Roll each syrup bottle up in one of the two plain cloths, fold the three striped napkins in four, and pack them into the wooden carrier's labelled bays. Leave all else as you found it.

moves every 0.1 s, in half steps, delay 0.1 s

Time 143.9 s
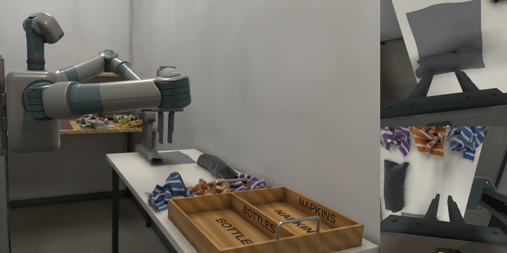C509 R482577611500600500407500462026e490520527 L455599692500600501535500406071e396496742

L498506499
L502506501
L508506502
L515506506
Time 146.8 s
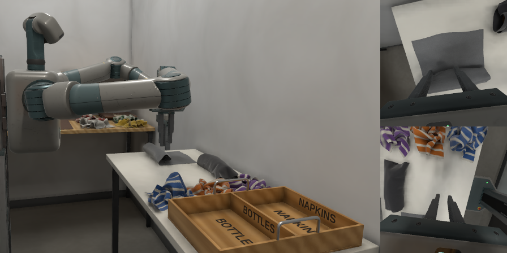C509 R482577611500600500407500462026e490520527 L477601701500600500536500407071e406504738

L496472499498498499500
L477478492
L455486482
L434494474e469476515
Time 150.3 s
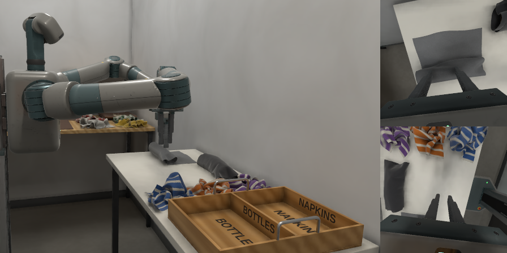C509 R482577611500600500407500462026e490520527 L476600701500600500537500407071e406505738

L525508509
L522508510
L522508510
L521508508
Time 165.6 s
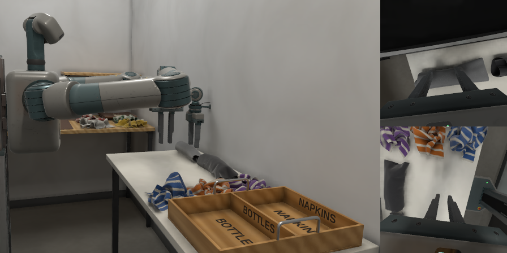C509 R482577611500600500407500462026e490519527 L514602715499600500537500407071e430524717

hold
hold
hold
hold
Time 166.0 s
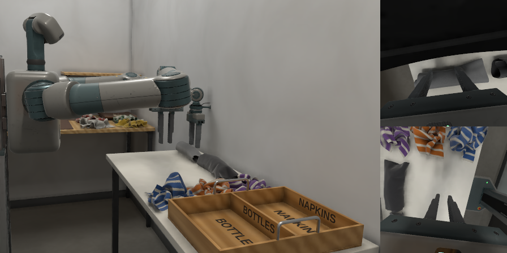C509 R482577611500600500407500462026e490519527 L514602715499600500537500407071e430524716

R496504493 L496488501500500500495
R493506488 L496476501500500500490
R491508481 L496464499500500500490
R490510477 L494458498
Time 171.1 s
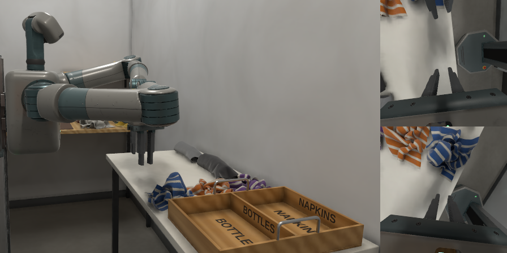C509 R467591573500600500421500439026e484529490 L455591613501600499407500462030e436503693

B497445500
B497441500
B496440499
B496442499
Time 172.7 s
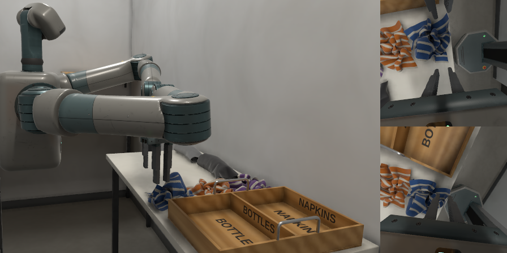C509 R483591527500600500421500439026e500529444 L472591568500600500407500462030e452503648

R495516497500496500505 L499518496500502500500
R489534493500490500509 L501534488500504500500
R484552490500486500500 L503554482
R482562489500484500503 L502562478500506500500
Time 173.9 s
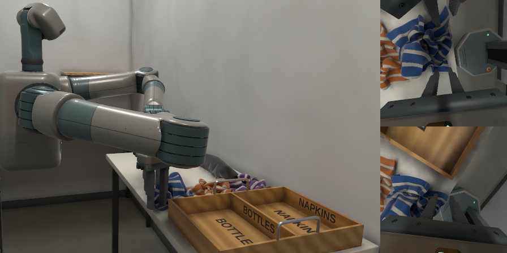C509 R480612525500600500429500430038e499542442 L473612562500600500406500466030e458517641

R498512499 L498512499e502508499
Le501502498
hold
L498502499500500500497
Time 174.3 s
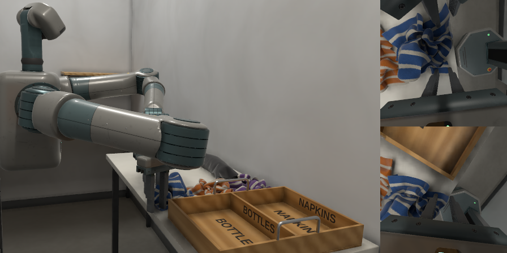C509 R480613524500600500429500430038e498542442 L473613562500600500406500466030e458518641

L498500499500502500508
R498500501
hold
hold
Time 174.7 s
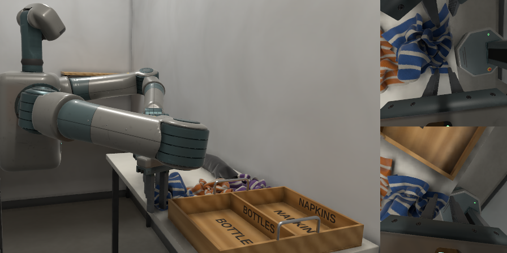C509 R480613525500600500429500430038e498542442 L473613562500600500406500467028e458518641

hold
L498502501
R498504501 L498504501
L498506501
R498506499 L498506501
R498506499 L498508501
hold
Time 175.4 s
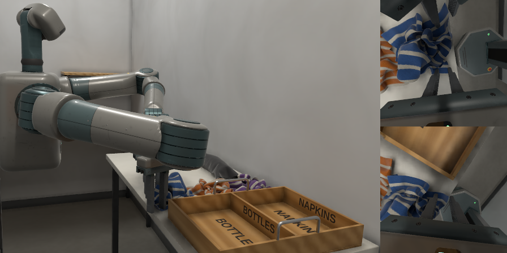C509 R480613525500600500429500430038e498542442 L473613562500600500406500467028e458518641

R499504502500500500495
L498506501
R501506502500500500495
R501506502
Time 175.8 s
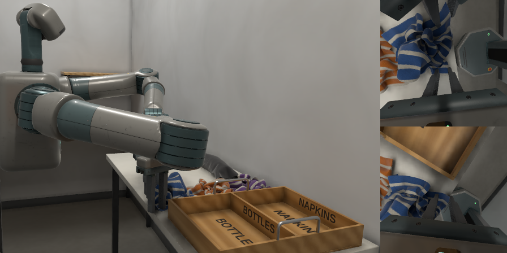C509 R480613525500600500429501430028e498542442 L473613562500600500406500467028e458518641

R503504505500500500494 L499506502500500500495
R503504505
R503504505498500501496 L501506502500498500490
R503506505
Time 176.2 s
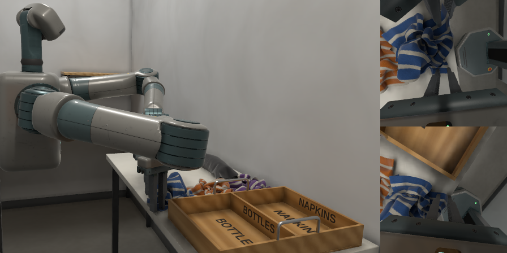C509 R481613525501600501429501430022e499542443 L473613562500600500406500467023e458518641

R503506505500500500495 L501506502500500500495
R503504505 L503506503
R503504505500500500494 L504506501500500500493
R505506505500500500494 L503506503500500500493
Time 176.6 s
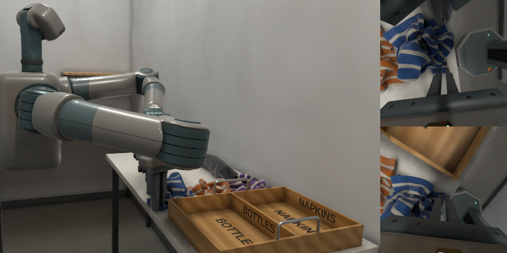C509 R482613526500600500429500430013e499542443 L473613562500600500406500467014e458518641

R505506505 L503506503500500500495
hold
R501504502
hold
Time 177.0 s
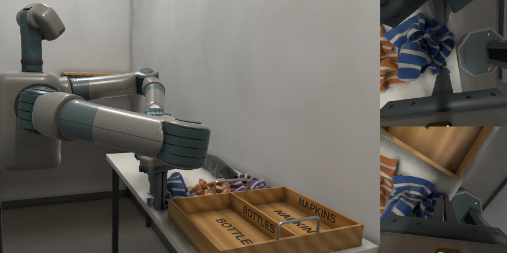C509 R482613527500600500429500430004e500542444 L474613563500600500406500467000e458518641

hold
hold
L500500500
L500492500500500500520
L500488500
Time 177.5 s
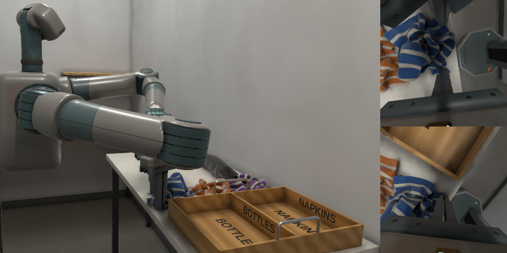C509 R483613527500600500429500430004e500542444 L474613563500600500406500467003e458518641

L501486502501500498535
L501492502
L503496503
hold
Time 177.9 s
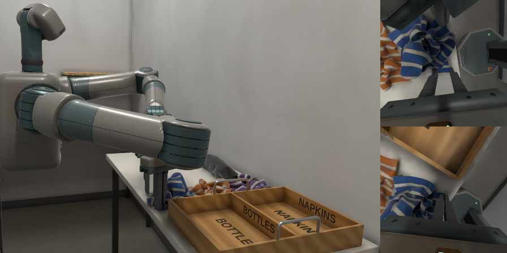C509 R483613527500600500429500430004e500542444 L475611563500600500406500467038e458517641

hold
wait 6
R498502499
hold
R498502499500500500495
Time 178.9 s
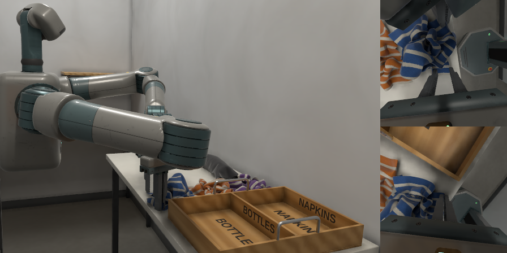C509 R483613527500600500429500430004e500542444 L475611563500600500406500467038e458517641

hold
hold
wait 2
R498500499503506503500 L498500501500506500500
R498498499509514506500 L498500501500514500500
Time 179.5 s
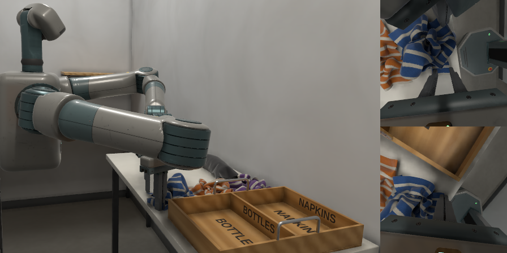C509 R483613527500600500429500430002e499542444 L475611563500600500406500467038e458517641

R499494498514520508500 L497498503500522500500
R499492498518526511500 L495498503500528500500
R499492498520528511500 L495498503500532500500
R500492500520528511500 L495498503500536500500
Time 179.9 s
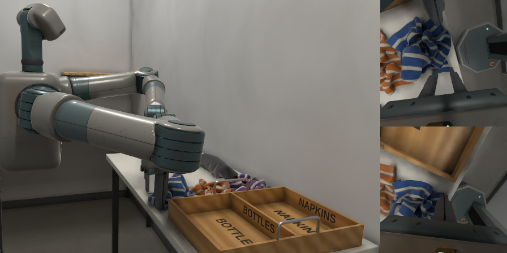C509 R483612526495599510419502441002e494543435 L475611563500600500402500482038e458517642

R500492500518526511500 L495498503500538500500
R501494498516522508500 L496498501500538500500
R500496500511516507500 L496500501500536500500e500498500
R498498499507510504500 L496502499500534500500
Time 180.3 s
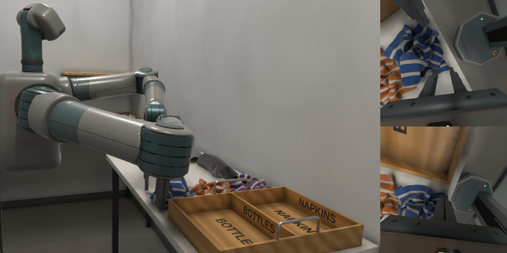C509 R483611526491598520413502451002e490543429 L474610564500600500400500502038e458517643

L496506499500534500500
L497510497500534500500
L497512497500534500500
L499514496500532500500
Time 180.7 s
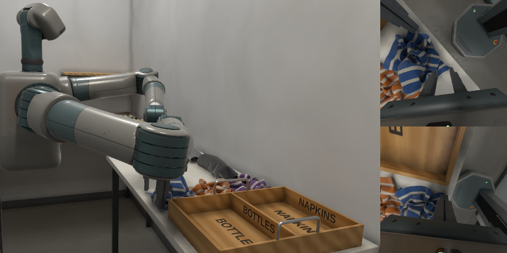C509 R483611526491597522411502454002e488543427 L474611563500600500403500524038e458518642

L499512498500528500500
L499512498500520500500
L498508499500512500497
L498504499
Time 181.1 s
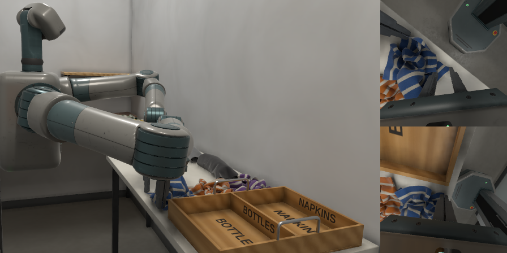C509 R483611526491597522411502454002e488543427 L474613563499600500407499537035e458520642

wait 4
L498502499
L498504499
L498508499
L498508501
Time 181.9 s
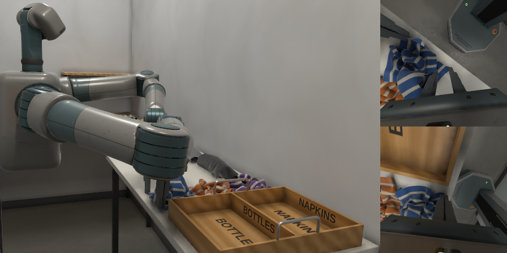C509 R483611526491597522411502454002e488543427 L474613562500600500407500538035e459520641

L498510501
hold
L498508501
hold
L498508501500500500497
L498506499
L500506500500500500496
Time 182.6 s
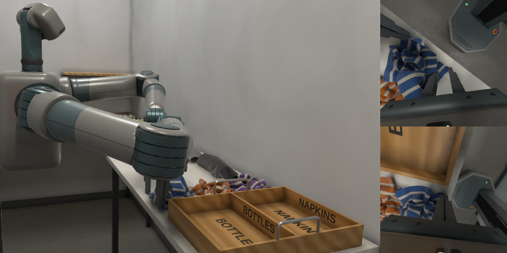C509 R483611526491597522411502454002e488543427 L474613562500600500407500538032e459520642

hold
L500508500
hold
L500508500500500500496
L500506500
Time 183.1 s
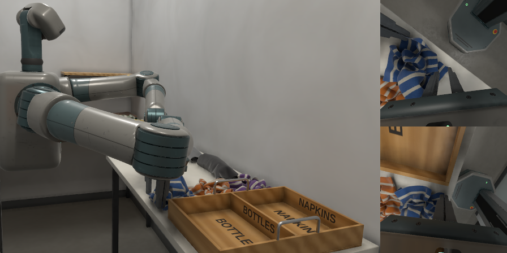C509 R483611526491597522411502454002e488543427 L475613562500600500407500538028e459520641

L500506500500500500496
L500508500
hold
hold
L500506500500500500496
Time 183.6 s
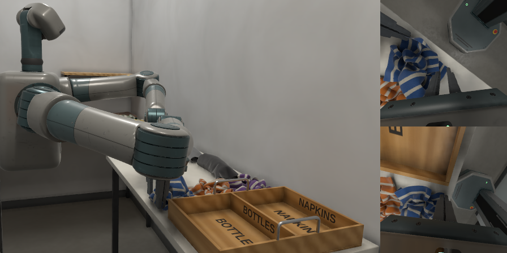C509 R483611526491597522411502454002e488543427 L475613562499600500407499538021e459521641

hold
L500508500
hold
L500506500498500499496
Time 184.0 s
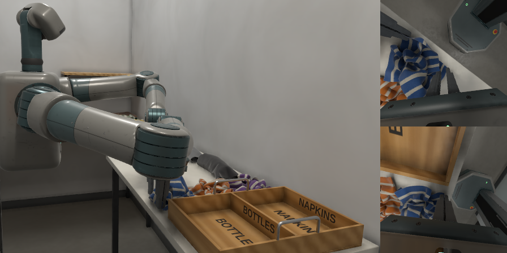C509 R483611526491597522411502454002e488543427 L475613562499600500407499538017e459521641

hold
L500508500500500500494
L502508499500502500494
L502506499500502500495
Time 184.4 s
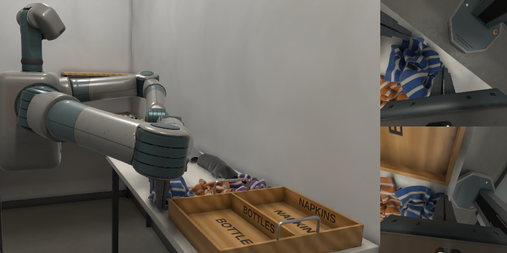C509 R483611526491597522411502454002e488543427 L476613562499600500407499538004e459521641

hold
hold
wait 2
L499498502
L498490501
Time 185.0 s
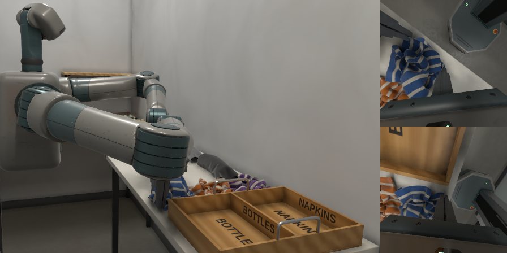C509 R483611526491597522411502454002e488543427 L476613562499600500408499538000e459521641

L498482501
L498474501
L498474501
L498476499
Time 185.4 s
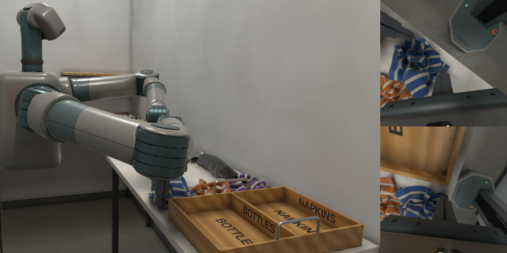C509 R483611526491597522411502454002e488543427 L476610562499600500408500538000e458519641

hold
L498492499
L498498501
hold
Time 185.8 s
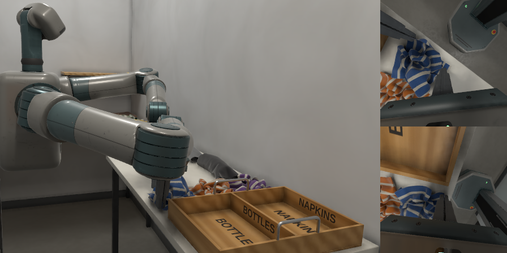C509 R483611526491597522411502454002e488543427 L476608562499600500408500538000e458517642

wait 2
L496504501501492498500
L494506500501484498500
L492508500501476498500
L492510500500472500500
